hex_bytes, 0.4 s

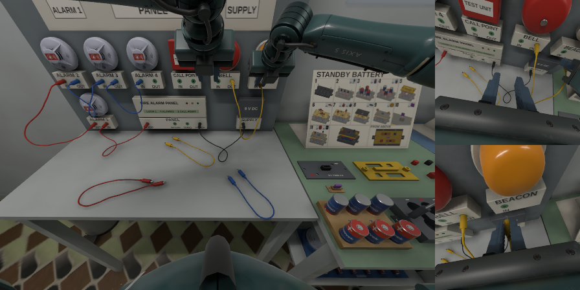R 143 161 518, 0 70 71, 100 0 -1, 12. L -24 114 418, 0 71 70, 100 0 0, 28. Base. Head 0 40. Camera 413, 0 64 77, 100 0 0

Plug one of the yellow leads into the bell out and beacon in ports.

8987FC8B8800800800FFF800800800800800800BE2800800800800800
